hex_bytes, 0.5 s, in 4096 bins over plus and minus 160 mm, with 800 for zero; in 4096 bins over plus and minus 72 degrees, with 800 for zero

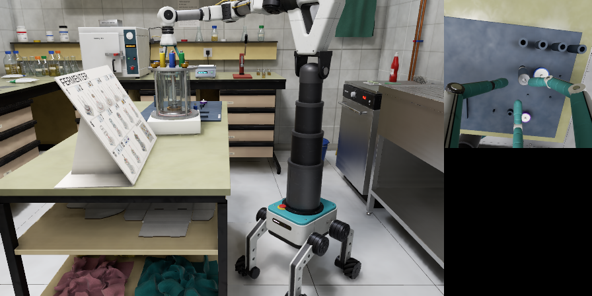R -270 163 1764, 1 100 -1, 41 0 91, 40, tips 0 -26 200, 23 13 200, -23 13 200. Base. Camera 1157, 0 30 95, 100 0 0

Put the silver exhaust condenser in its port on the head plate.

814828853800800800C60800800800800800800800800800800800800
